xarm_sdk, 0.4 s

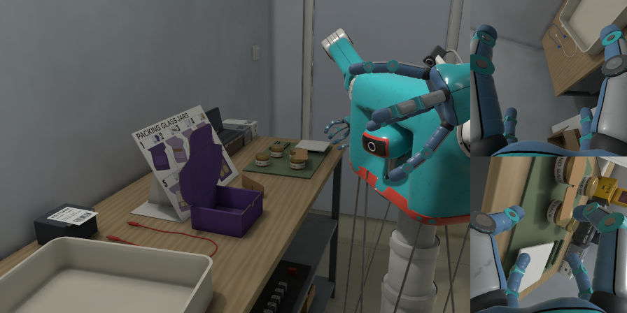R 2 -591 102, 78 -13 -61, 36 -70 62, 72, tips 0 -43 123, 43 0 123, 0 43 123, -43 0 123. L 366 432 448, 89 -27 -37, -39 -86 -32, 126, tips 0 73 123, 73 0 123, 0 -73 123, -73 0 123. Base. Camera 629 925 584, -14 -94 -32, -99 16 -3
right.set_servo_cartesian([2.4, -591.2, 102.3, 134.7, -29.9, 54.2])
right.set_gripper_position(486)
right.move_thumb(0.0, -42.8, 123.1)
right.move_index(42.8, 0.0, 123.4)
right.move_middle(0.0, 42.7, 123.0)
right.move_ring(-42.9, 0.0, 122.9)
left.set_servo_cartesian([366.3, 432.2, 447.6, -138.8, -60.9, -61.7])
left.set_gripper_position(850)
left.move_thumb(0.0, 72.7, 123.1)
left.move_index(72.8, 0.0, 123.1)
left.move_middle(0.0, -72.8, 123.1)
left.move_ring(-72.8, 0.0, 123.1)
base.move(0.0, 0.0, 0.0)

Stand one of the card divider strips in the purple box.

right.set_servo_cartesian([44.2, -577.4, 81.9, 120.6, -44.1, 68.1])
right.set_gripper_position(488)
right.move_thumb(0.0, -43.3, 123.2)
right.move_index(42.7, 0.0, 123.5)
right.move_middle(0.0, 43.2, 123.0)
right.move_ring(-42.1, 0.0, 122.9)
left.set_servo_cartesian([366.5, 432.0, 447.6, -138.8, -60.8, -61.7])
